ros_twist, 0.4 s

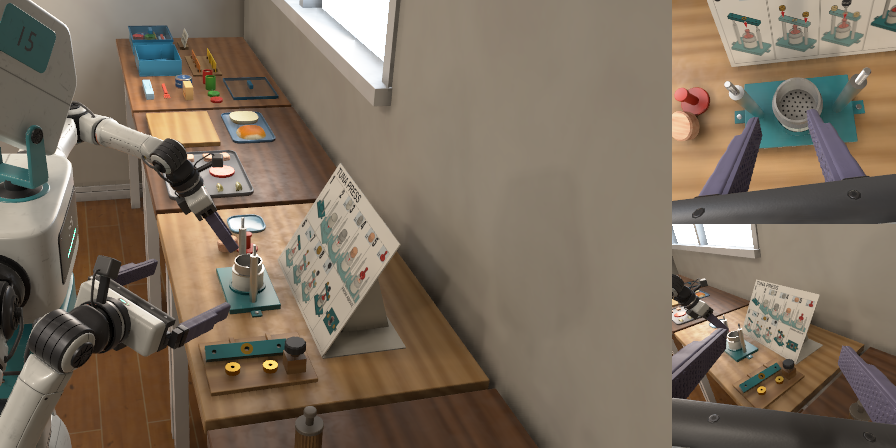R 346 -248 1255, 56 80 -23, 77 -60 -21, 128. L 436 383 994, 50 11 -86, 20 -98 -1, 53. Base. Camera 368 -1322 1926, 16 87 -46, 99 -15 6

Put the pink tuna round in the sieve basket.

right_twist: {linear: {x: 0.000, y: 0.000, z: 0.000}, angular: {x: 0.00, y: 0.00, z: 0.00}}
right_gripper: {position: 0.128}
left_twist: {linear: {x: -0.027, y: 0.187, z: -0.033}, angular: {x: 0.03, y: 0.03, z: -1.01}}
left_gripper: {position: 0.064}
cmd_vel: {linear: {x: 0.000, y: 0.000}, angular: {z: 0.000}}
